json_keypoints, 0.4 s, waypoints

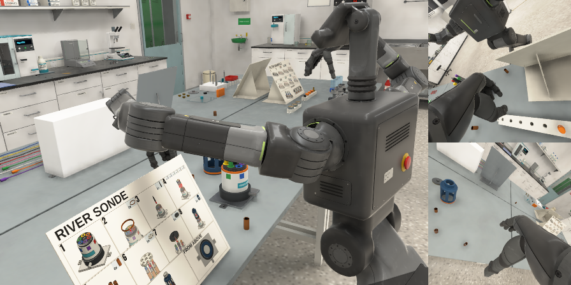R 382 -439 386, 0 0 -100, 100 0 0, 96, tips 15 -12 123, 21 106 124, 4 106 125, -13 107 122, -28 104 102. L 457 287 199, -2 -1 -100, 74 68 -2, 12, tips 15 -28 124, 16 -65 126, 6 -44 74, -10 -40 66, -21 -39 59. Base. Camera -345 830 626, 69 -64 -34, -69 -72 -3
{"right": {"points": [382.3, -439.8, 505.8, 324.1, -439.5, 385.9, 440.1, -439.3, 385.7], "thumb": [15.0, -12.0, 123.1], "index": [21.1, 105.7, 124.2], "middle": [4.0, 106.2, 125.3], "ring": [-12.5, 106.7, 121.6], "little": [-28.1, 104.4, 102.2]}, "left": {"points": [458.8, 287.6, 319.3, 468.6, 297.4, 199.0, 445.3, 276.0, 199.6], "thumb": [14.9, -27.9, 124.2], "index": [15.6, -65.5, 125.8], "middle": [6.5, -43.5, 74.0], "ring": [-9.9, -40.2, 65.8], "little": [-21.3, -38.9, 59.3]}, "base": [0.0, 0.0, 0.000]}

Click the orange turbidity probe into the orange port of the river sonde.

{"right": {"points": [382.2, -439.2, 506.3, 324.0, -438.9, 386.4, 440.0, -438.7, 386.2]}, "left": {"points": [472.1, 402.3, 267.0, 480.7, 415.3, 147.0, 462.5, 389.5, 147.1], "thumb": [14.7, -27.4, 124.2], "index": [16.3, -64.7, 125.8], "middle": [6.4, -43.6, 74.2], "ring": [-10.0, -40.4, 65.5], "little": [-21.1, -39.6, 58.6]}}
